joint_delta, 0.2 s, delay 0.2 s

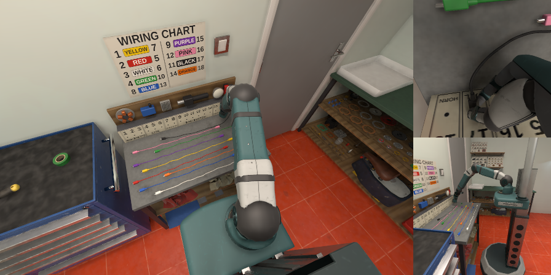R joints 17 65 76 1 -148, 754 -243 51, 76 -56 -32, -4 45 -89, 0, tips 16 38 124, 16 59 125, 7 45 63. Torso joints 705. Base. Camera 10 149 828, 57 -19 -80, -32 -95 0

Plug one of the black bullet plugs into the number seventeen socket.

R496462559478508505t500496500i500504500m500500500 B500500500
